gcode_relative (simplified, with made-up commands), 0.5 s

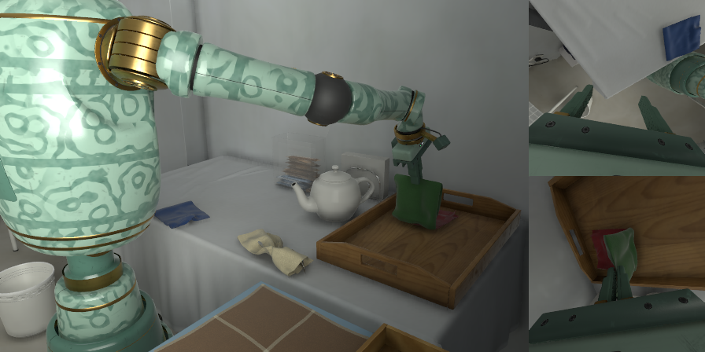R 654 -453 141, 38 0 -92, -92 -1 -38, 5. L 370 391 284, 1 0 -100, -71 -71 0, 81. Base. Camera -332 -884 495, 68 66 -31, 69 -72 -5

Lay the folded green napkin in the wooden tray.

T1 G91 G1 X-29.9 Y0.3 Z-6.8 A0.3 B-0.8 C-0.1 S6.8
